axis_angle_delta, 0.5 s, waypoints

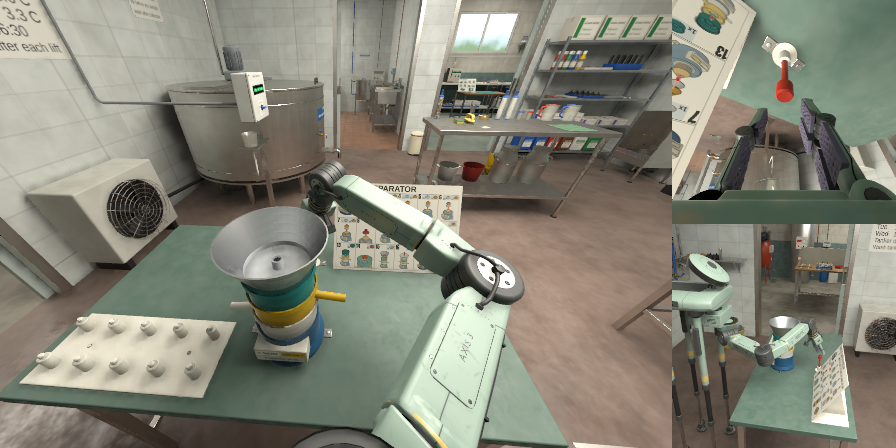R 820 122 154, 39 28 -88, -58 82 0, 42. Base. Camera 243 5 588, 81 5 -58, 6 -100 0

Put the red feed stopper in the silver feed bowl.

position: -0.2 0.0 -4.5; gripper: 4.6
base: 0.0 0.0 0.0
